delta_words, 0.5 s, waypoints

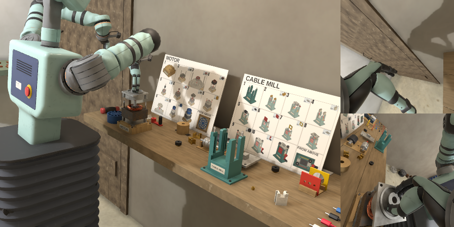R -126 429 1600, -1 100 -1, 12 -1 -99, 29, tips 13 19 104, 18 60 105, 3 61 105. L -304 351 1897, 0 100 0, 12 0 -99, 81, tips 13 10 103, 18 -89 104, 3 -90 105. Base. Camera 612, 2 32 95, 100 -6 0

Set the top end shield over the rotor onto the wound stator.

R left 1 down 9 tipaway 0 close 15t501516496i500490497m500494498 L right 0t500500500i500500500m500500500 B500500500
